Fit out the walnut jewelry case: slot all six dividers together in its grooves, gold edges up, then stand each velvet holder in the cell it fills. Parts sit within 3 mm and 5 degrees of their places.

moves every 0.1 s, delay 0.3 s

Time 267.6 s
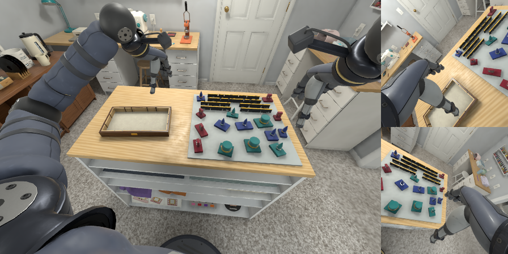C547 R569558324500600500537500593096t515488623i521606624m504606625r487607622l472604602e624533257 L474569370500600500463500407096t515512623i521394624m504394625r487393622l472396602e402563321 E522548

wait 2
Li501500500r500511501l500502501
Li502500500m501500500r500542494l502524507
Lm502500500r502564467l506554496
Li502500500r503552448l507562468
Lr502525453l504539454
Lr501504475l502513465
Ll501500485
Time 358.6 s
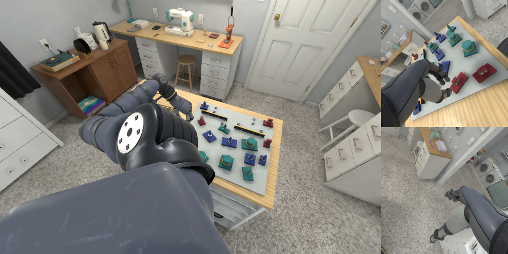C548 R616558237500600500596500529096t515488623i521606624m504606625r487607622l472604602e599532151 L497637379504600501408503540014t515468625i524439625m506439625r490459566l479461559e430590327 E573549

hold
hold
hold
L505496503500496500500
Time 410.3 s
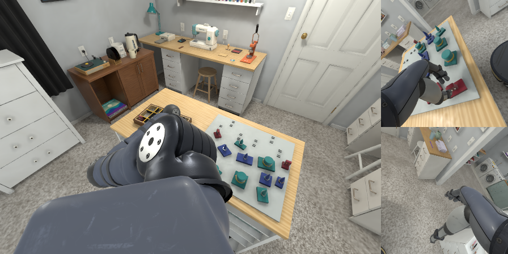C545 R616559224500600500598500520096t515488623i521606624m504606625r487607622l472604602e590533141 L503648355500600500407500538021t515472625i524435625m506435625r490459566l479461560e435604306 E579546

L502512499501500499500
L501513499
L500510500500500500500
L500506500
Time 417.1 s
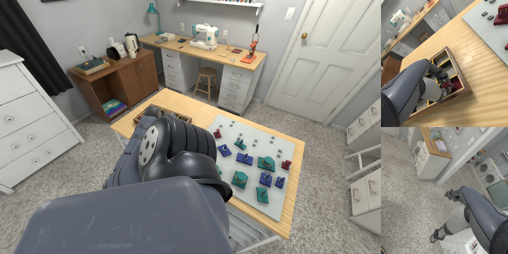C545 R616559224500600500598500520096t515488623i521606624m504606625r487607622l472604602e590533141 L474654397501600501457501410008t515464624i524442626m506441625r490458556l478459551e445614299 E579546

hold
Lt501495498i499503499m500503499
L500500500t500499500i500501500m500501500
Lt500501500i500498500m500498500
Lt500503500i500497500m500497500
L501495499500501500500t500504500i500496500m500496500
L504487497500503500500t500508500i500492500m500492500r500501502l500501501
L513481491500508500500t500515500i500485500m500485500r500503503l501503503
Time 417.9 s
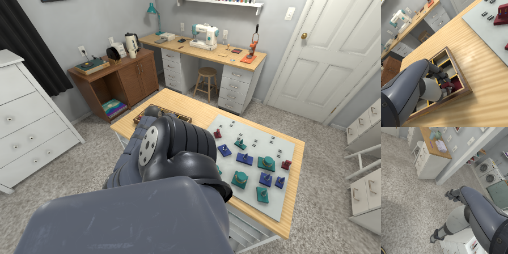C545 R616559224500600500598500519096t515488623i521606624m504606625r487607622l472604602e590533141 L474654397501600501457501410010t515466625i524441626m506441626r490458556l478459551e445614299 E579546

L526480481500515500500t500515500i500485500m500485500r500501506l500502505
L534483475500521500500r500501504
L537488473500525500500r500500503l500500502
L537493473500526500500r500500502l501499503e497497503
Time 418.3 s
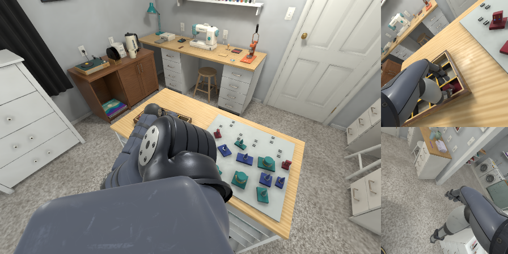C545 R616559224500600500598500519096t515488623i521606624m504606625r487607622l472604602e590533141 L477649395501600501452501413026t515474625i524433626m506432625r490459558l478460552e443613299 E579546

L535496473499526500500r500500502
L534498474499526500500r500500502
L533500474500526499500r500500502l500500502
L532500474500526499500r500500502
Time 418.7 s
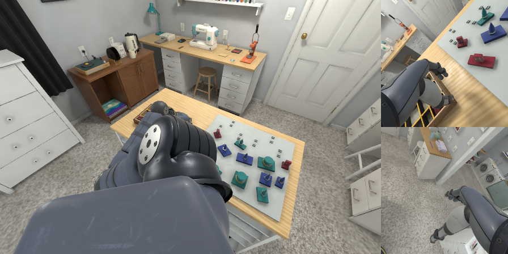C545 R616559224500600500598500519096t515488623i521606624m504606625r487607622l472604602e590533142 L493644384501600501424501434047t515484625i524422626m507421625r490460562l478461556e441610299 E579546

L531500475499526500500
L531500475499526500500r500500501l501501500
L530500475500526500500
L530500475500526500500
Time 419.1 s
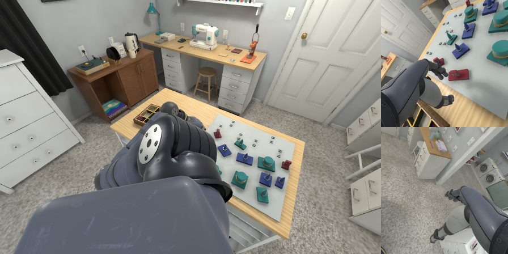C545 R616558224500600500598500520096t515488623i521606624m504606625r487607622l472604602e590533141 L507643372501600501405501469048t515485625i524422626m507421625r490460565l478460559e440609303 E579546

L530499474499526500500
L529499474499526500500
L529500473500526500500e516501523
L531500472500526499500
